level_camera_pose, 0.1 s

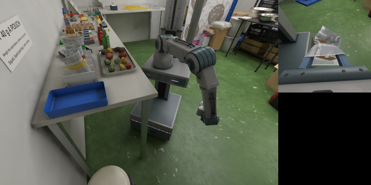R 474 707 603, 33 57 75, 92 -1 -40, 63. Base. Camera 1236, 0 66 75, 100 0 0
R618677401533557575592499460063 B500500500

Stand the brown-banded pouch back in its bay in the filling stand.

R619672401533557575592499460064
